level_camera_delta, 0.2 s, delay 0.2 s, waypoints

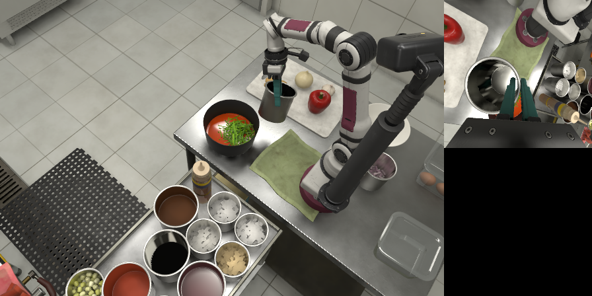R 206 923 714, 16 91 -38, -33 -31 -89, 10. Camera 1156, 2 86 50, 100 -3 0

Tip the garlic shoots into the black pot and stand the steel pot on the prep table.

R511524518524490476490
